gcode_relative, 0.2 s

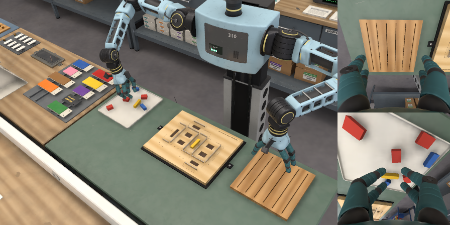R 321 -415 63, -8 25 -96, -96 -28 0, 30, tips 18 -23 131, 19 23 131, -19 23 131, -19 -23 131. L 414 355 152, 0 -1 -100, -8 -100 1, 112, tips 18 66 131, 19 -66 131, -19 -66 131, -19 66 131. Base. Camera 1202 594 1124, -55 -48 -68, -58 81 -10

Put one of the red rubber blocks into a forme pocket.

T1 G91 G1 X-1.5 Y-9.0 Z-6.0 A0.0 B0.0 C0.7 S30.5
